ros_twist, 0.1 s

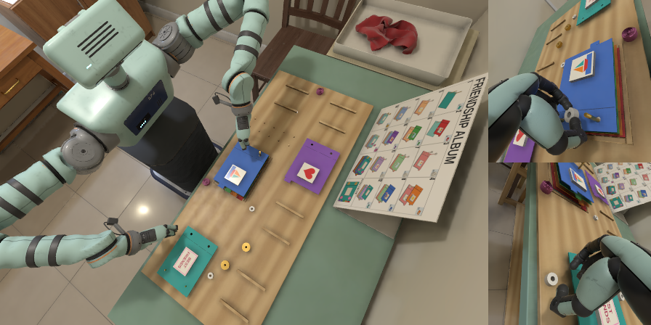R 423 -306 821, 0 0 -100, 62 78 0, 15, tips 14 20 91, 14 59 92, 5 37 62. L 484 82 863, 0 0 -100, -62 78 0, 7, tips 15 -25 90, 15 -51 92, 5 -38 53. Base. Camera 739 -164 1551, -29 24 -93, 84 53 -13

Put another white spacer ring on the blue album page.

right_twist: {linear: {x: 0.000, y: -0.003, z: 0.005}, angular: {x: 0.00, y: 0.00, z: 0.00}}
right_gripper: {position: 0.015}
right_thumb: {thumb_x: 0.000, thumb_y: 0.000, thumb_z: 0.000}
right_index: {index_x: 0.000, index_y: 0.000, index_z: 0.000}
right_middle: {middle_x: 0.000, middle_y: 0.000, middle_z: 0.000}
left_twist: {linear: {x: 0.000, y: 0.000, z: 0.000}, angular: {x: 0.00, y: 0.00, z: 0.00}}
left_gripper: {position: 0.000}
left_thumb: {thumb_x: 0.000, thumb_y: 0.000, thumb_z: 0.000}
left_index: {index_x: 0.000, index_y: 0.000, index_z: 0.000}
left_middle: {middle_x: 0.000, middle_y: 0.000, middle_z: 0.000}
cmd_vel: {linear: {x: 0.000, y: 0.000}, angular: {z: 0.00}}
